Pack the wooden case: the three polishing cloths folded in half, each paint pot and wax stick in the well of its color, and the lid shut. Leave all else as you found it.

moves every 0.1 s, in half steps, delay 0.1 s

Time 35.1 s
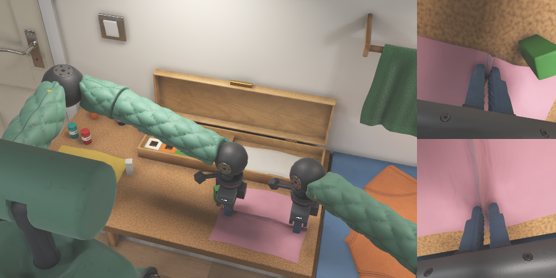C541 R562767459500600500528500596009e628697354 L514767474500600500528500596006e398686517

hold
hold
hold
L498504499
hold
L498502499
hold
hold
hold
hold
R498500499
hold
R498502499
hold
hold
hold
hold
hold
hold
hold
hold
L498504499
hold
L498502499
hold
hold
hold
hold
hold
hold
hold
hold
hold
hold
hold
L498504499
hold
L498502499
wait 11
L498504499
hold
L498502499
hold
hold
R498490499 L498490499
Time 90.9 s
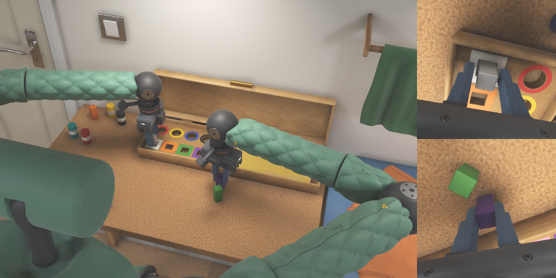C541 R508760498500600500411500547021e608699421 L453756542500600500528500596032e331685511

L485438500501490498500
L473454502501480496500e483484492
R499496498 L464476504501470496500
R498488499 L456490507503466495500
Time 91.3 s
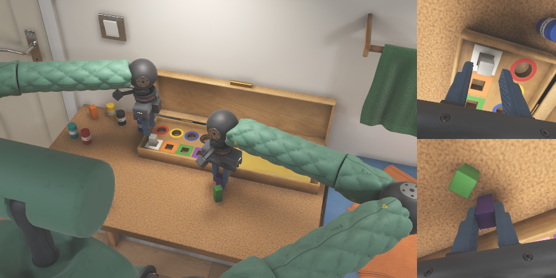C541 R508760498500600500411500547021e608699421 L450746542501600501520498598035e327682509

R498476499500498500500 L454496505505464494500
R498462501 L454496505504464493500
R500454500502498499500 L456496505502464493503
R499452502 L456496505503464495500
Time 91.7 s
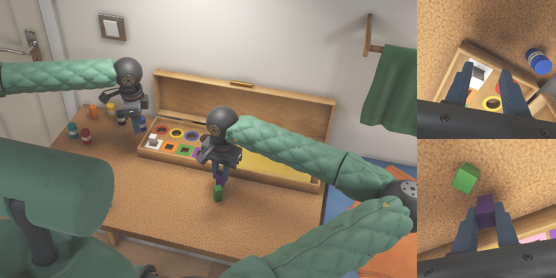C541 R508756498500600500411500546021e608697421 L441745543505600504495496600035e317682505

R497454503499498498500 L454496505503464495500e468504482
R495462510499496498500e487482520 L454496505503464495500e465502481
R490468517500496500500 L454496505504464493500e467504480
R484476525500494500500 L454496505504464493500
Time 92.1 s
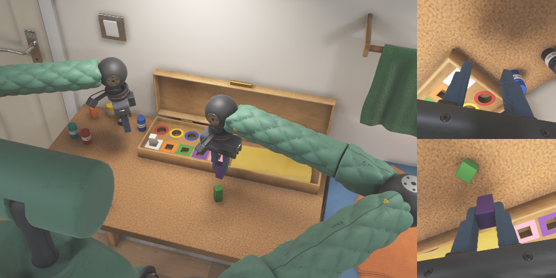C541 R508747500501600500410500544021e607693422 L432745545507599508469495595038e308683500

R482486532500494500500 L454498505503464495500
R481492537502494499500 L456496505503464495503
R480496539502494499500 L456496507503464495500
R478496540500492500500 L454496505505464494500
